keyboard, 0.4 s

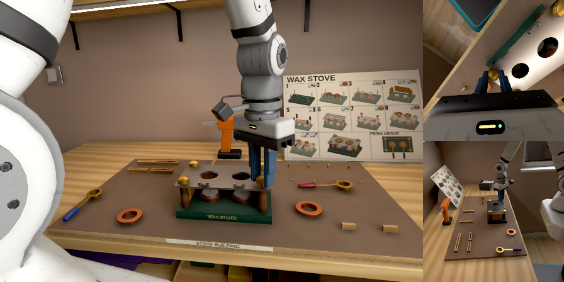R 87 222 451, 1 100 0, -59 0 80, 24. Base. Camera 329, -2 30 95, 100 6 0

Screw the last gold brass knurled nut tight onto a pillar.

> f2 w1 e37 x24
